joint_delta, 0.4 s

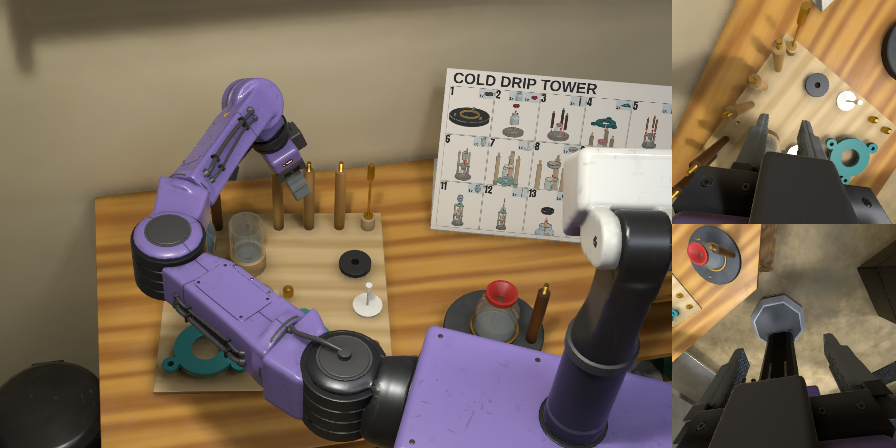R joints 146 42 69 122 101 104 -142, 342 -109 409, 0 0 -100, 0 -100 0, 94. L joints 87 70 88 73 -52 -85 -20, 579 469 195, 23 -23 -95, -71 -71 0, 38. Torso joints 813. Base. Camera -529 100 1377, 65 17 -74, 28 -96 2

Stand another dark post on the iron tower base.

R499500499501499499501500 L502511471396356646847500 T501 B500500500
